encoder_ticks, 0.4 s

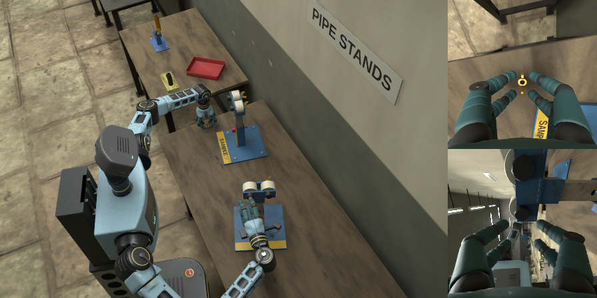R joints 51 49 -58 99 -30 56 -83, 452 -26 1062, -13 99 -5, -1 -5 -100, 41, tips 19 -28 131, 19 29 131, -19 28 131, -19 -28 131. L joints 5 72 -11 57 -102 76 -24, 350 662 786, 0 0 -100, 100 9 0, 18, tips 19 17 131, 19 -17 131, -19 -17 131, -19 17 131. Torso joints 687. Base. Camera 375 -831 2375, 2 64 -77, 99 -13 -8
2629,2608,1388,3171,1708,2686,1106,41,19,-28,131,19,29,131,-19,28,131,-19,-28,131,2108,2868,1922,2694,886,2913,1778,18,19,17,131,19,-17,131,-19,-17,131,-19,17,131,687,0,0,2048

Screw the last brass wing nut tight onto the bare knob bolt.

2629,2608,1388,3170,1708,2686,1106,41,19,-29,131,19,29,131,-19,27,131,-19,-28,131,2109,2863,1919,2691,882,2907,1778,18,19,17,131,19,-18,131,-19,-18,131,-19,18,131,687,0,0,2048
